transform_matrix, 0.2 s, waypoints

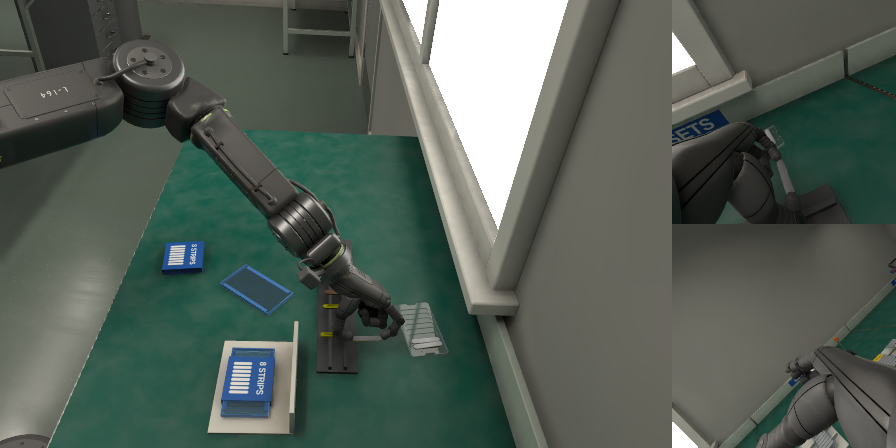R 486 -30 322, -15 98 -10, 98 16 8, 81, tips 13 -10 103, 18 89 104, 3 90 105, -11 90 102, -24 88 86. L 372 663 28, 29 -17 -94, -51 -86 0, 25, tips 13 -14 90, 13 -66 91, 5 -36 58, -8 -34 52, -18 -33 47. Base. Camera 740 303 630, -63 49 -61, 58 81 5
right matrix: -0.093 0.984 -0.154 0.486 0.087 0.162 0.983 -0.030 0.992 0.078 -0.101 0.322; gripper: 0.081; thumb: 0.013 -0.010 0.103; index: 0.018 0.089 0.104; middle: 0.003 0.090 0.105; ring: -0.011 0.090 0.102; little: -0.024 0.088 0.086
left matrix: 0.811 -0.506 0.294 0.372 -0.476 -0.862 -0.174 0.663 0.342 0.001 -0.940 0.028; gripper: 0.025; thumb: 0.013 -0.014 0.090; index: 0.013 -0.066 0.091; middle: 0.005 -0.036 0.058; ring: -0.008 -0.034 0.052; little: -0.018 -0.033 0.047
base: 0.000 0.000 0.000

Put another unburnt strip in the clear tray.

right matrix: -0.094 0.983 -0.154 0.486 0.086 0.163 0.983 -0.030 0.992 0.079 -0.100 0.322
left matrix: 0.835 -0.461 0.302 0.391 -0.432 -0.888 -0.160 0.731 0.341 0.003 -0.940 0.023; gripper: 0.022; thumb: 0.013 -0.015 0.091; index: 0.013 -0.063 0.091; middle: 0.005 -0.036 0.057; ring: -0.008 -0.034 0.051; little: -0.018 -0.034 0.046
